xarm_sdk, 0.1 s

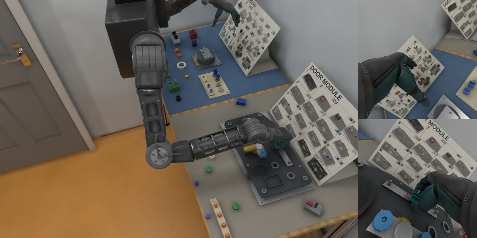R 519 -383 65, 20 3 -98, 96 19 20, 28, tips 15 27 124, 24 69 125, 6 69 125, -10 42 56. L 417 251 254, 0 -1 -100, -98 20 0, 96, tips 15 12 123, 21 -106 124, 4 -106 125, -13 -107 122. Base. Camera 109 -1035 1097, 1 64 -77, 99 -10 -8
right.set_servo_cartesian([518.5, -382.9, 65.0, 168.3, 0.7, 100.8])
right.set_gripper_position(245)
right.move_thumb(15.4, 26.5, 123.9)
right.move_index(23.7, 69.5, 124.9)
right.move_middle(5.7, 68.9, 125.1)
right.move_ring(-9.8, 42.4, 56.4)
left.set_servo_cartesian([417.4, 251.5, 254.1, -179.7, -0.3, -101.4])
left.set_gripper_position(850)
left.move_thumb(15.0, 12.1, 123.1)
left.move_index(21.0, -105.7, 124.2)
left.move_middle(4.0, -106.3, 125.3)
left.move_ring(-12.5, -106.8, 121.6)
base.move(0.0, 0.0, 0.0)

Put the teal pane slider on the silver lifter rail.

right.set_servo_cartesian([518.1, -382.4, 59.8, 168.0, 1.3, 101.3])
right.set_gripper_position(115)
right.move_thumb(17.4, 46.8, 118.3)
right.move_index(22.7, 60.0, 122.6)
right.move_middle(6.0, 58.5, 121.9)
right.move_ring(-9.8, 41.6, 56.7)
left.set_servo_cartesian([417.3, 251.7, 254.1, -179.7, -0.3, -101.4])
